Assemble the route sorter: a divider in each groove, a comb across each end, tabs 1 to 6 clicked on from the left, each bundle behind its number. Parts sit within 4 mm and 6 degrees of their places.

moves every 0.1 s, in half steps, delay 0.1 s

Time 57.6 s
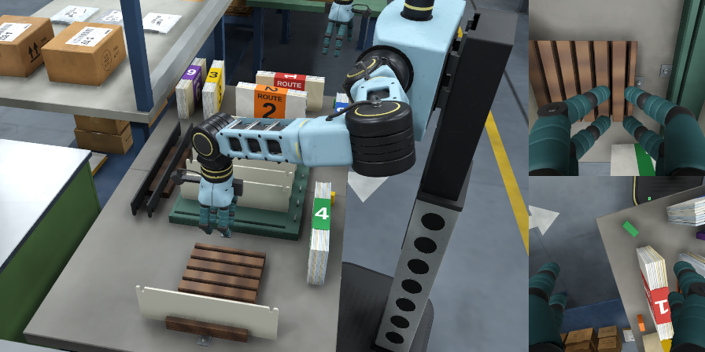C539 R558660617500600500457500410112t519434631i519566631m481566631r481434631e633613628 L476679426500600501518499598013t518515631i519485631m481486631r481514631e541598394

L489500367
L487500367
L489498373
L488498381
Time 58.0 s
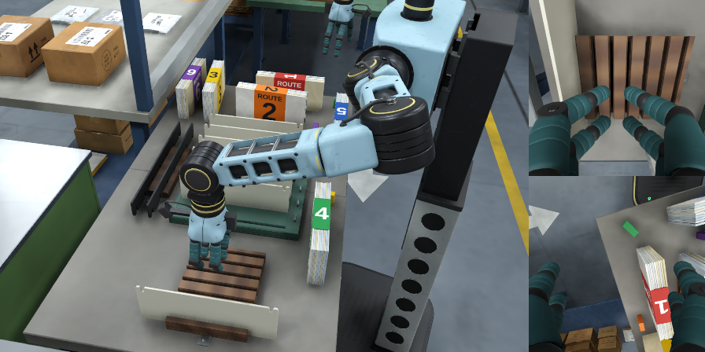C539 R558660617500600500457500410112t519434631i519566631m481566631r481434631e633613628 L473679403500600501518499598013t518515631i519485631m481486631r481514631e545597394

L493500407
L497500446
hold
hold
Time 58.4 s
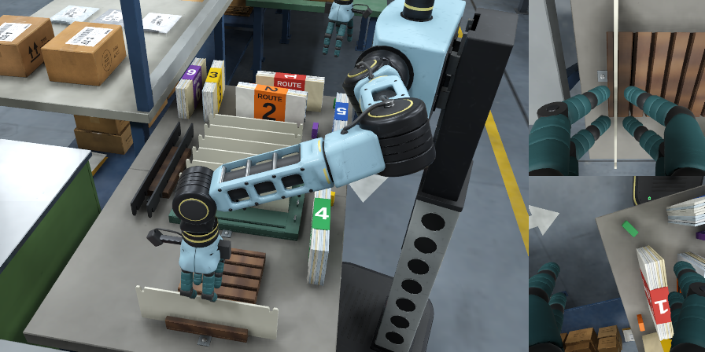C539 R558660617500600500457500410112t519434631i519566631m481566631r481434631e633613628 L472679391500600501518499598013t518515631i519485631m481486631r481514631e544598394

hold
L500498502500500500500
hold
hold
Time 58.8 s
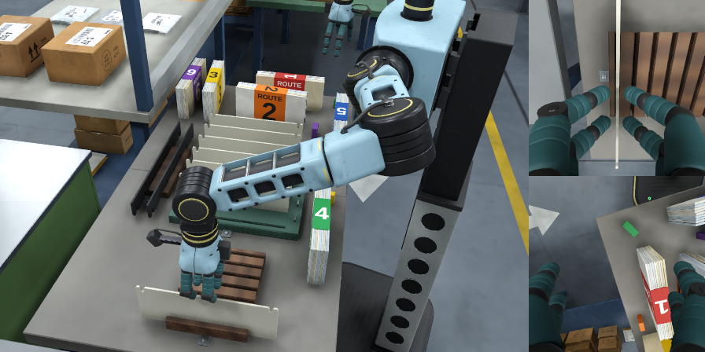C539 R558660617500600500457500410112t519434631i519566631m481566631r481434631e633613628 L472679391500600500518500598013t518515631i519485631m481486631r481514631e544598394

L502512500
L502526500
L502538500
L502542500t500495500i500505500m500506500r500496500
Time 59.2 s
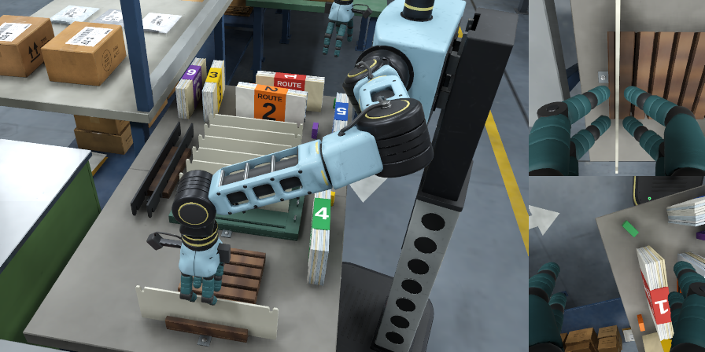C539 R558660617500600500457500410112t519434631i519566631m481566631r481434631e633613628 L472683391500600500518500598013t518515631i519485631m481486631r481514631e543599394

L502536502
L502522502t500495500i500506500m500506500r500496500
L502510500t500495500i500506500m500506499r500496500
Lt500495500i500506500m500505499r500496500
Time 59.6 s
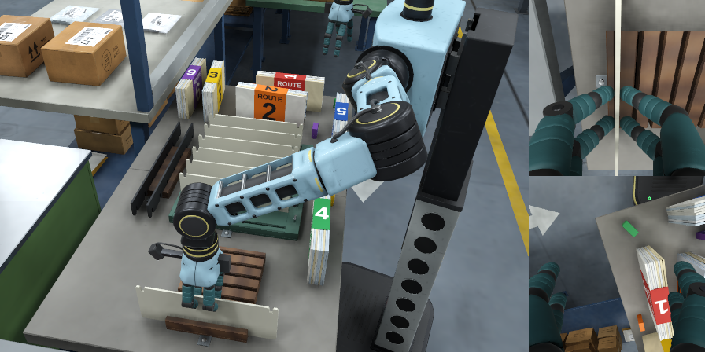C539 R558660617500600500457500410112t519434631i519566631m481566631r481434631e633613628 L472688391500600500518500598002t518509631i519491631m481491632r481510631e541600394

Lt501500500m500501500r500496501
Lt500497499i500505498m500505498r500497499
L502494500t500491496i500513493m500514494r500489495
L502486500t500485493i500521488m500521488r500481489
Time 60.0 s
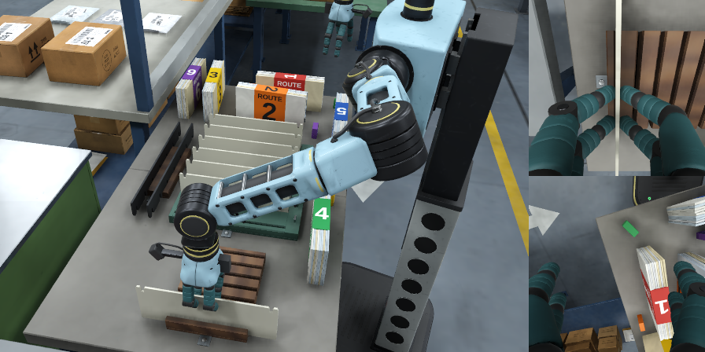C539 R558660617500600500457500410112t519434631i519566631m481566631r481434631e633613628 L472687391500600500518500598000t519509631i519493632m481493631r481509631e541600394

L502468500t500484492i500522487m500523487r500479488e512498499
L502454506t500485492m500522487
L506456532m500521488
L509468565
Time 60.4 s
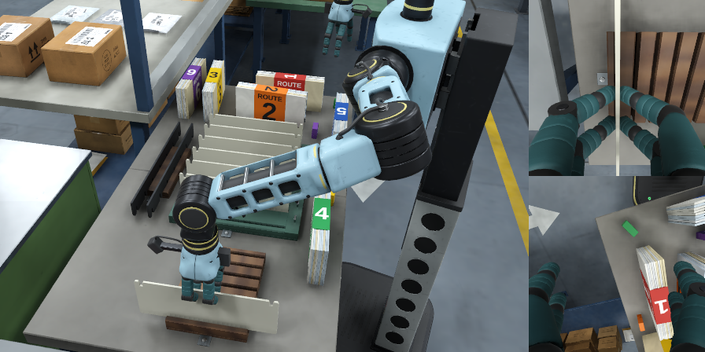C539 R558660617500600500457500410112t519434631i519566631m481566631r481434631e633613628 L472682393500600500518500598000t519507631i519493631m481494631r481508631e544598394

L511480597t500486493
L512488615
L513494625
L513496629500500500500e482510499
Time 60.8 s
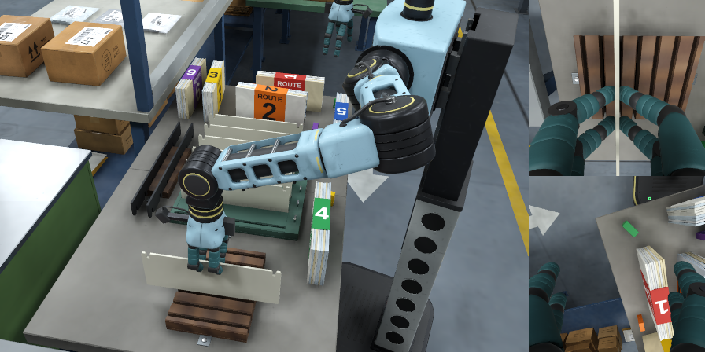C539 R558660617500600500457500410112t519434631i519566631m481566631r481434631e633613628 L474679410500600500518500598000t519507631i519493631m481494631r481508631e544597394

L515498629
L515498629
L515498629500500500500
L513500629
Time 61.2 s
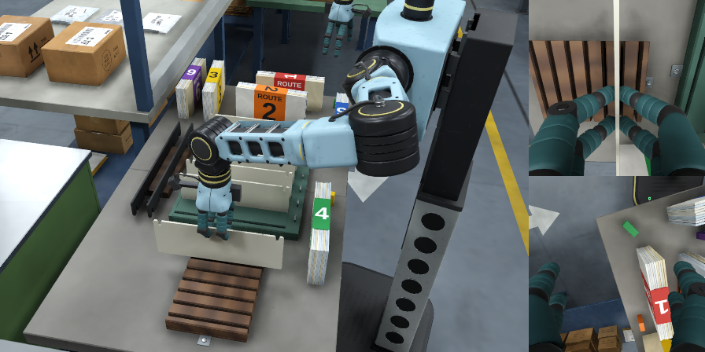C539 R558660617500600500457500410112t519434631i519566631m481566631r481434631e633613628 L476679432500600499518501598000t519507631i519493631m481494631r481508631e538600394

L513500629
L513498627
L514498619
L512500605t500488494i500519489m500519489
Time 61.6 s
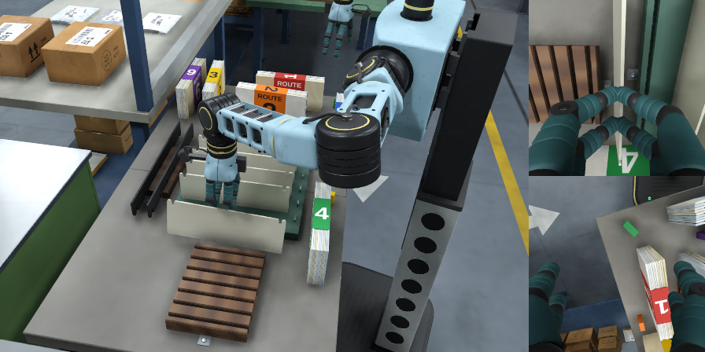C539 R558660617500600500457500410112t519434631i519566631m481566631r481434631e633613628 L478679454500600498518502598000t519505630i519496630m481497630r481506630e525608397

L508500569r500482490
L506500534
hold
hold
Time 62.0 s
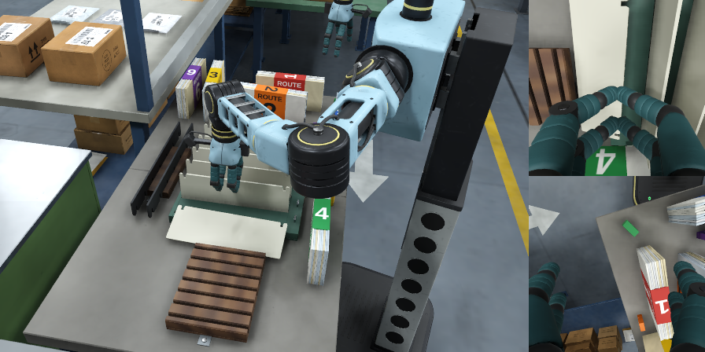C539 R558660617500600500457500410112t519434631i519566631m481566631r481434631e633613628 L479679463500600499518501598000t519505630i519495630m481496630r481506630e519613399

hold
Lt500494497i500512494m500511494r500490495
L500502498t500498498i500508495m500507496r500494496
L502508494502500500500t500512501i500492500m500491500r500509500
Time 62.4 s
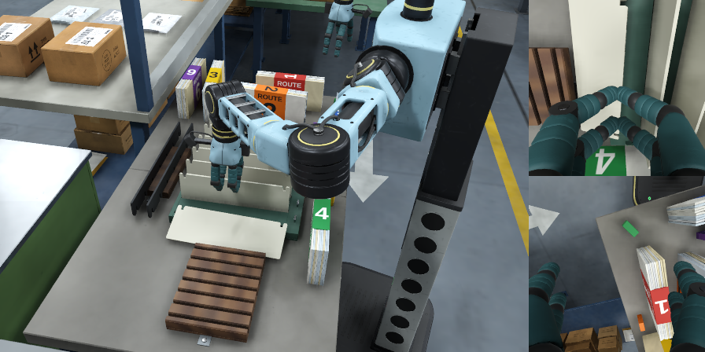C539 R558660617500600500457500410112t519434631i519566631m481566631r481434631e633613628 L479679463500600499518501598000t519506630i519495630m481496630r481507630e519613399

L503512488t500524501i500473501m500473501r500525501
L503514486504500498500t500529501i500467501m500467501r500530501
L503516486504500498500t500522500i500473501r500524501
L503516486506498498500m500485500
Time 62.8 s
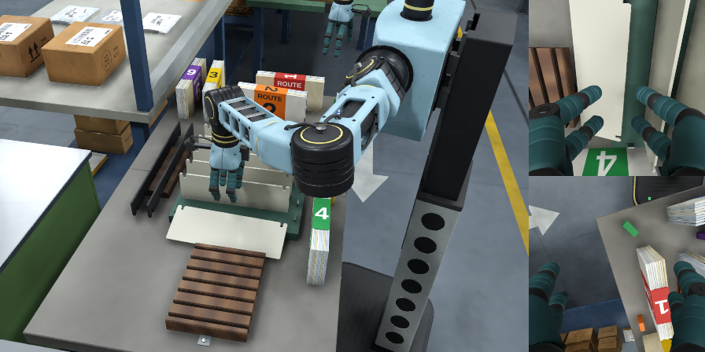C539 R558660617500600500457500410112t519434631i519566631m481566631r481434631e633613628 L479681461500600501518499598049t519533631i519468632m481469631r481532631e520612398

L503516486t500504500i500495500r500505500
L501516486506500500500t500501500m500498500
L501520488
L502524492
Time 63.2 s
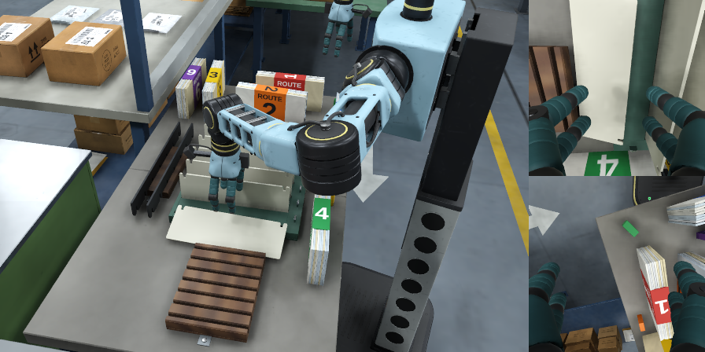C539 R558660617500600500457500410112t519434631i519566631m481566631r481434631e633613628 L479685459501600504518496598058t519537631i519463632m481463631r481537631e522610398

L502530498t500499500i500501500m500501500r500499500
L502532500
L502532500
L504532500
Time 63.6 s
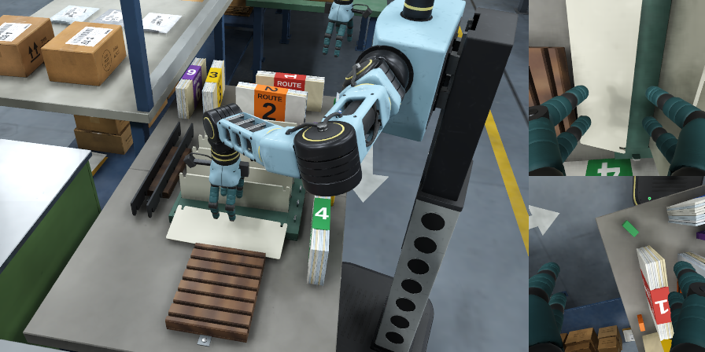C539 R558660617500600500457500410112t519434631i519566631m481566631r481434631e633613628 L479690459501600504518496598056t519536631i519464632m481463631r481536631e521611398

L504532500
L502532500
L502532500
L502532498
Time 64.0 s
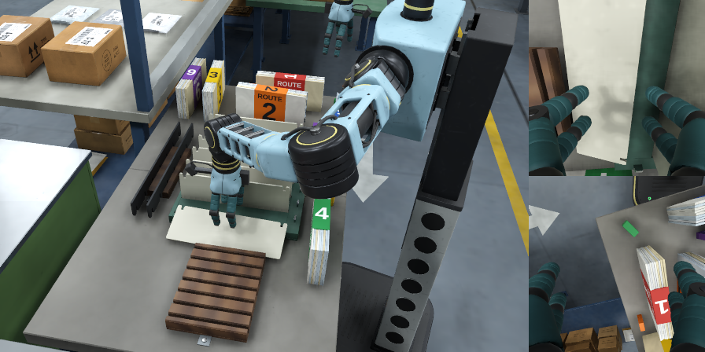C539 R558660617500600500457500410112t519434631i519566631m481566631r481434631e633613628 L479696459501600504518496598056t519536631i519464632m481464631r481536631e520613399

L502530500
L502524500
L502520498
L502518498
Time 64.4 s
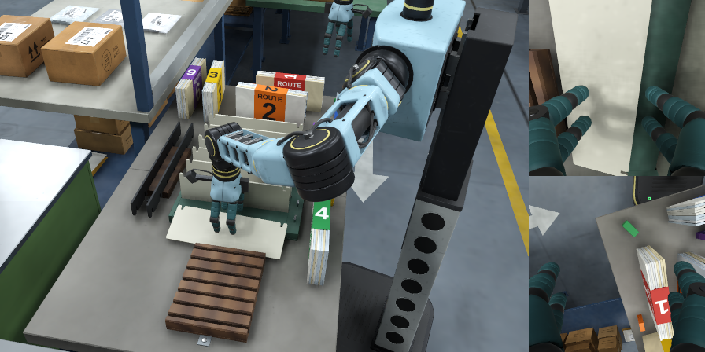C539 R558660617500600500457500410112t519434631i519566631m481566631r481434631e633613628 L479700459501600504518496598056t519536631i519464632m481464631r481536631e519615399

L500514496
L500508492
L499502488
L499500486
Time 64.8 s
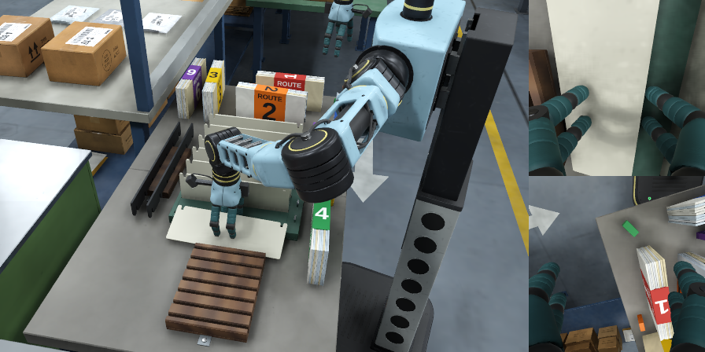C539 R558660617500600500457500410112t519434631i519566631m481566631r481434631e633613628 L479702458501600504518496598056t519536631i519464632m481464631r481536631e519615399

L499500484
L499500484
L499500486
hold
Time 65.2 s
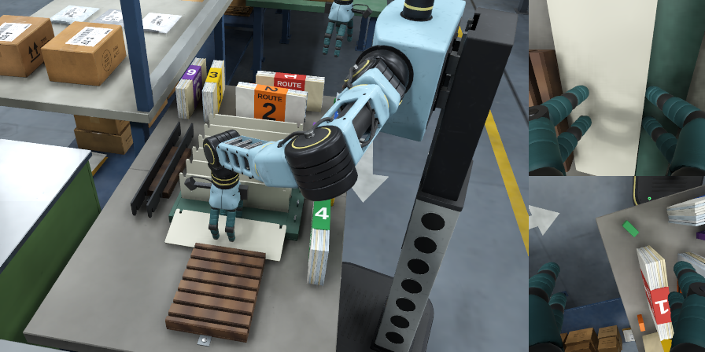C539 R558660617500600500457500410112t519434631i519566631m481566631r481434631e633613628 L478702456501600504518496598056t519536631i519464632m481464631r481536631e520614399

hold
hold
hold
L502492498496500500500t500499500
L502486496490500501500
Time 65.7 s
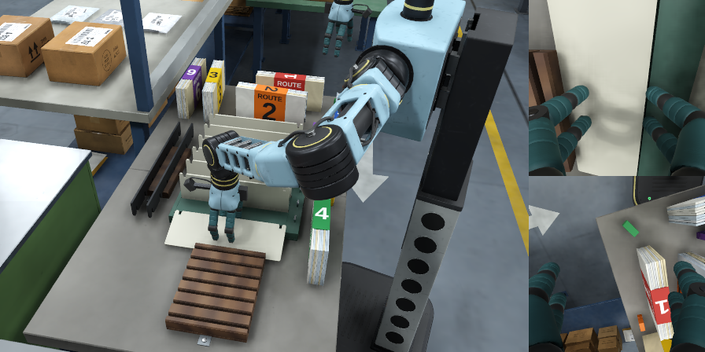C539 R558660617500600500457500410112t519434631i519566631m481566631r481434631e633613628 L478702455501600504518496598057t519537631i519464632m481464631r481537631e520613399

L502478496484500503500r500498500
L500474494480500505500
L500472494476500505500t500498500
L498470494474500505500
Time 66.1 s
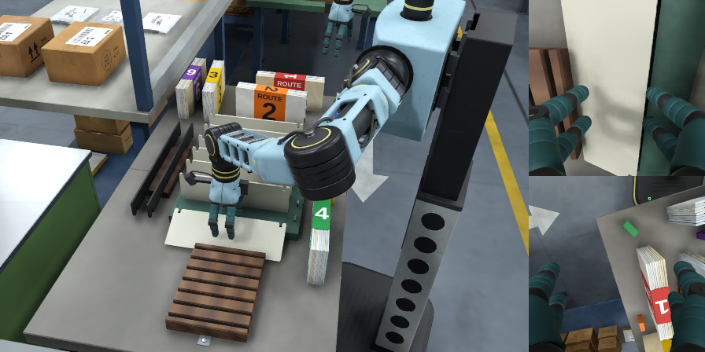C539 R558660617500600500457500410112t519434631i519566631m481566631r481434631e633613628 L478698454499600493518507598057t519537631i519464632m481464631r481537631e519615399

L498470492472500505500
L500470492470500504500r500497500
L501472490470500506500
L499474488470500506500
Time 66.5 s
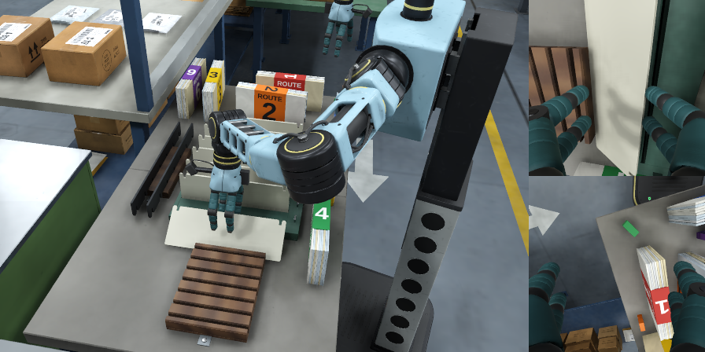C539 R558660617500600500457500410112t519434631i519566631m481566631r481434631e633613628 L478693453496597476517524596056t519536631i519464632m481464631r481536631e515618401

L499474488472500507500
L499476486472500505500
L499478484472500505500
L499480484474500505500
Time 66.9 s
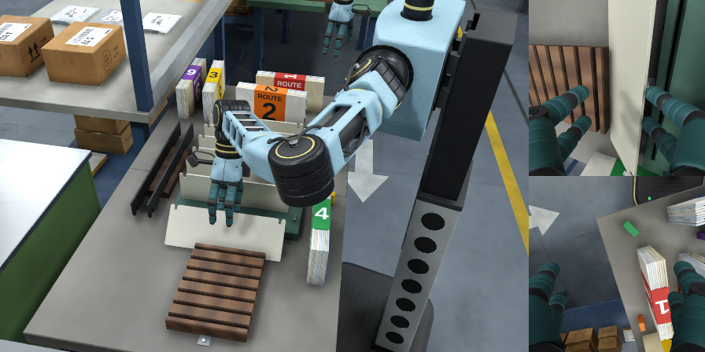C539 R558660617500600500457500410112t519434631i519566631m481566631r481434631e633613628 L477688451493592461516540590055t519536631i519464632m481464631r481536631e512622404

L499486488482500503500
Lt500501500r500501500
hold
hold
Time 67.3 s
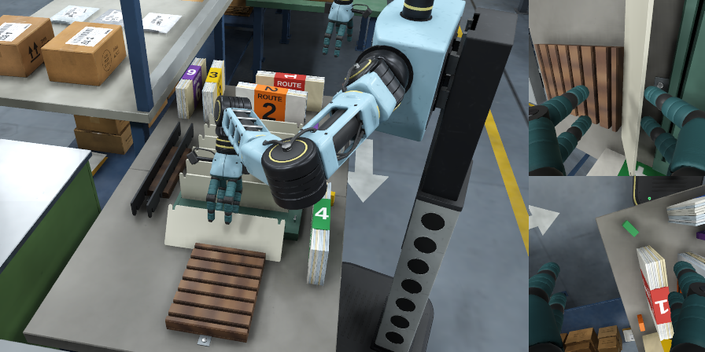C539 R558660617500600500457500410112t519434631i519566631m481566631r481434631e633613628 L477686449492588454516547587055t519536631i519464632m481464631r481535631e510624405

hold
L502504494r500499500
L501508490502500500500t500494500i500510499m500510499r500490499
L501512488t500487498i500519496m500519496r500481496
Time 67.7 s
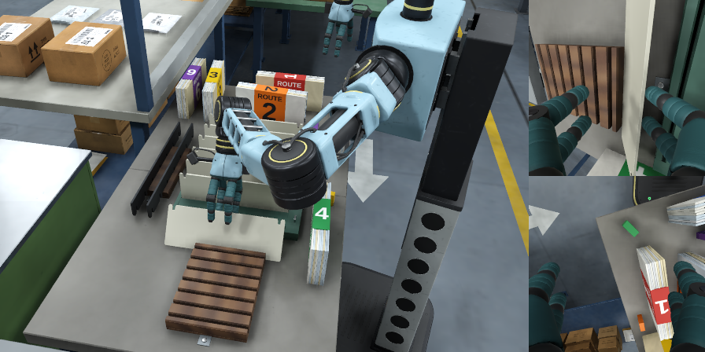C539 R558660617500600500457500410112t519434631i519566631m481566631r481434631e633613628 L477687449492588454516547587054t519535631i519465631m481465631r481535631e511624405

L501514490504500500500t500483497i500525494m500525494r500474494
L500514492t500483496i500523493m500523493r500476493
L500514494504500498500t500489498i500513497m500514497r500486497
Lt500505502i500489504m500489504r500511504
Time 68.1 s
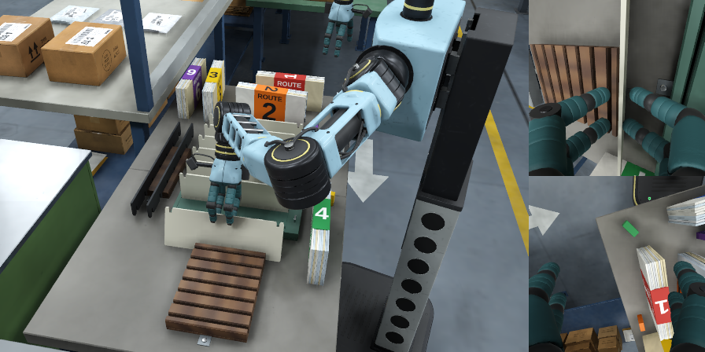C539 R558660617500600500457500410112t519434631i519566631m481566631r481434631e633613628 L477690447492589455516545588010t519516628i519490626m481490625r481509625e512623404

L502506500t500506504i500487506m500487506r500513506
L502504502504500500500t500506503r500514505
Lt500499501i500498502m500498502r500503502
L502500502504500500500t500497499i500506499m500506499r500494499
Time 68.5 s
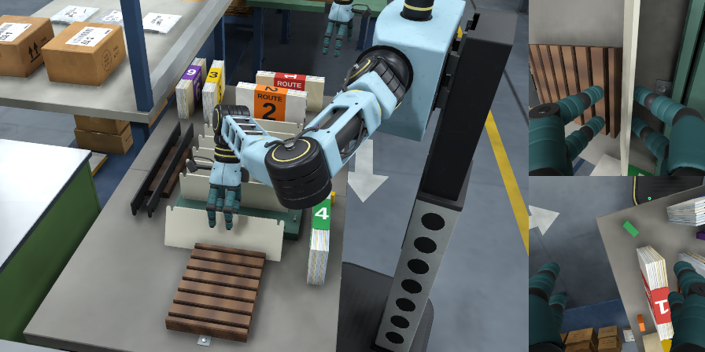C539 R558660617500600500457500410112t519434631i519566631m481566631r481434631e633613628 L477691448492590457516544589028t519522631i519478631m481478631r481523631e512622404

L504500502t500491497i500515495m500515495r500484495
L504500502504500500500t500486495i500523491m500523491r500477491
L502500502t500487495i500521491m500520491r500479491
L502500502t500490497m500515494r500485494
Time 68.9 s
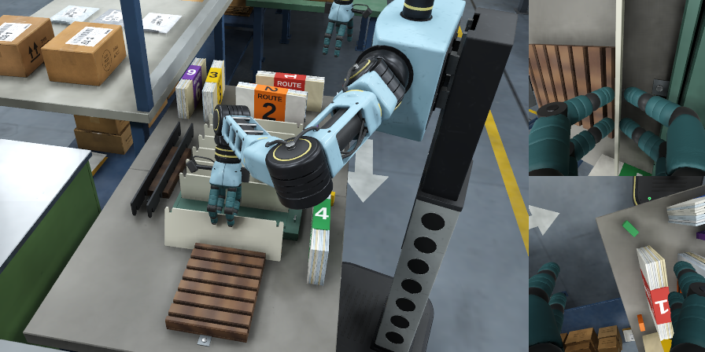C539 R558660617500600500457500410112t519434631i519566631m481566631r481434631e633613628 L477691448493591459516542589000t519511627i519494626m481493627r481509627e512622403

L502500502502500500500r500486494
L502502504
L502502504i500510496
hold
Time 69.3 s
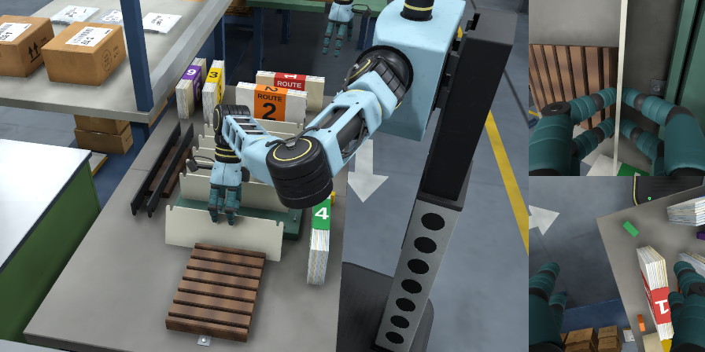C539 R558660617500600500457500410112t519434631i519566631m481566631r481434631e633613628 L477691449493591460516541590000t519510628i519494627m481493627r481508627e512622404

Li500511495m500512494
hold
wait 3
L502494502
L502484506502500498500r500486493
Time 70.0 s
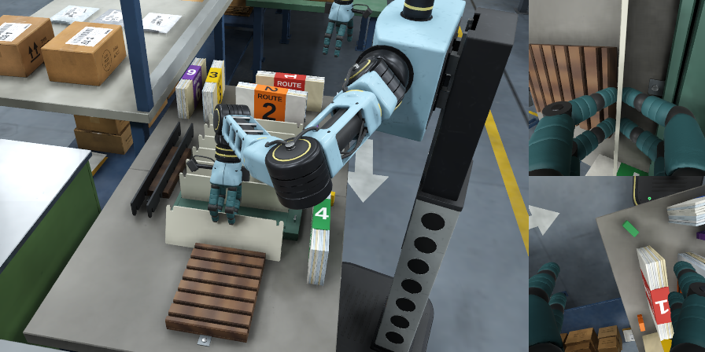C539 R558660617500600500457500410112t519434631i519566631m481566631r481434631e633613628 L477691449493591460516541590000t519510628i519495627m481493627r481508628e512623404

L503470510512500497500
L503460516522500495500i500510495
L505454520530500496500
L505454524534500496500
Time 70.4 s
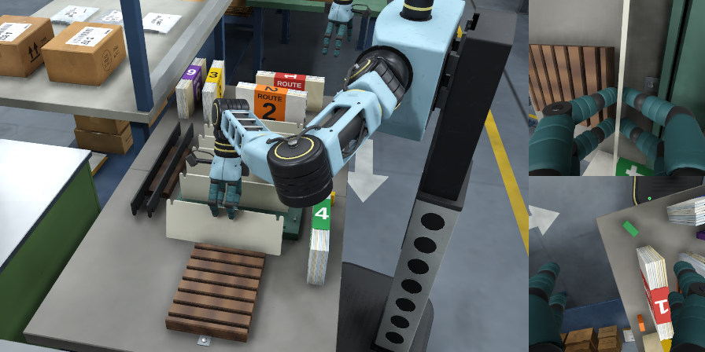C539 R558660617500600500457500410112t519434631i519566631m481566631r481434631e633613628 L477686451494594467517534593000t519510628i519495627m481493627r481508628e514618402

L506462530534500494500
L506474538534500494500
L506484544534500494500m500513494
L506490546532500494500
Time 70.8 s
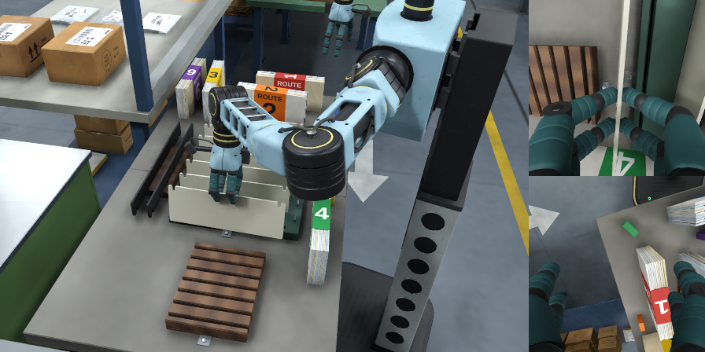C539 R558660617500600500457500410112t519434631i519566631m481566631r481434631e633613628 L478681457497599486518514597000t519510628i519495627m481493627r481508628e518614400

L504494534522498495500
Lm500513493
hold
L502500500502500500500
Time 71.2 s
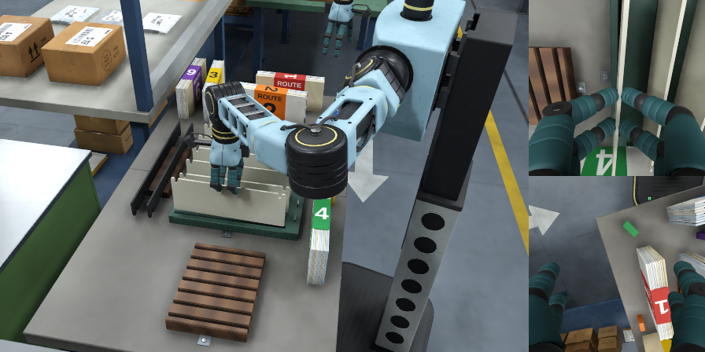C539 R558660617500600500457500410112t519434631i519566631m481566631r481434631e633613628 L479680463500600498517502598000t519510628i519495627m481493628r481508628e518614400

hold
hold
hold
hold
